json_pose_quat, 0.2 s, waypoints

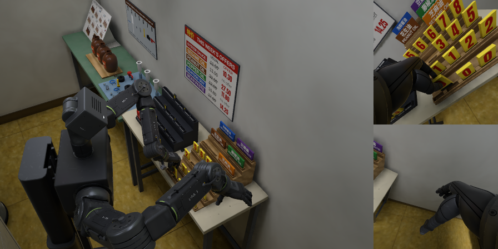R 528 -227 405, 0 0 -100, 100 0 0, 81, tips 13 -10 103, 18 89 104, 3 90 105, -11 90 102, -24 88 86. L 396 212 87, 0 0 -100, -94 -35 0, 0, tips 12 -30 104, 13 -47 106, 5 -37 60, -8 -34 53, -18 -33 48. Base. Camera 251 -849 1344, 14 73 -67, 98 -19 0
{"right": {"position": [0.528, -0.227, 0.405], "rotation": [0.001, -0.707, -0.707, 0.000], "gripper": 0.081, "thumb": [0.013, -0.010, 0.103], "index": [0.018, 0.089, 0.104], "middle": [0.003, 0.090, 0.105], "ring": [-0.011, 0.090, 0.102], "little": [-0.024, 0.088, 0.086]}, "left": {"position": [0.396, 0.212, 0.087], "rotation": [0.002, -0.821, 0.570, -0.001], "gripper": 0.000, "thumb": [0.012, -0.030, 0.104], "index": [0.013, -0.047, 0.106], "middle": [0.005, -0.037, 0.060], "ring": [-0.008, -0.034, 0.053], "little": [-0.018, -0.033, 0.048]}, "base": [0.000, 0.000, 0.000]}

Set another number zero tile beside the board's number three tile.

{"right": {"position": [0.528, -0.227, 0.406]}, "left": {"position": [0.389, 0.258, 0.113], "rotation": [0.006, -0.824, 0.567, -0.004], "thumb": [0.013, -0.034, 0.103], "index": [0.013, -0.044, 0.105], "middle": [0.005, -0.036, 0.059]}}
